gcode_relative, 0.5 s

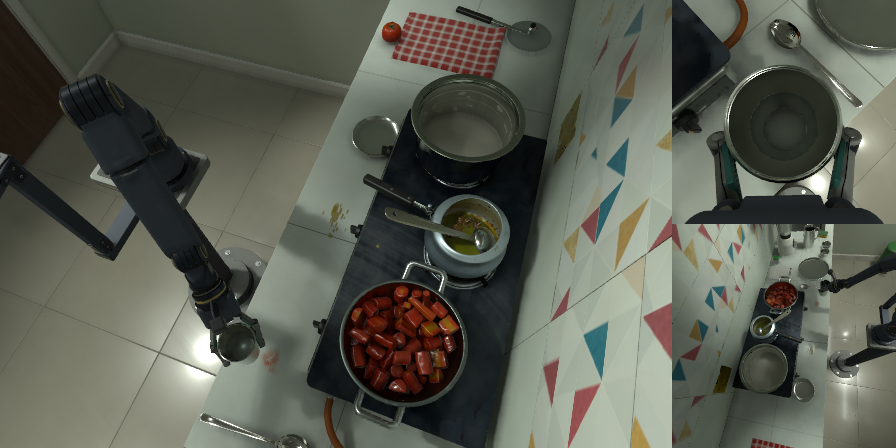R 477 -328 171, 50 -45 -74, -65 -76 2, 64. Camera 767 -422 1093, -20 41 -89, 94 35 -6

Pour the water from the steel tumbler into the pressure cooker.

G91 G1 X63.4 Y71.3 Z72.5 A0.2 B2.0 C12.0 S54.9
